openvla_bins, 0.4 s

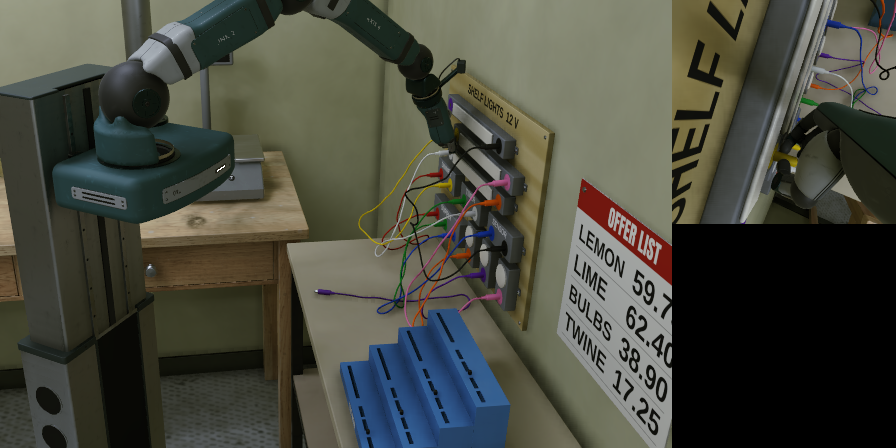R 270 -201 1765, 38 15 91, 9 98 -20, 2, tips 13 34 106, 18 57 109, 7 45 63. Base. Camera 854, 2 -91 -41

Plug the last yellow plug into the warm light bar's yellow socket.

128 127 129 129 128 128 45 131 123 128 128 135 127 128 127 132 128 128 128
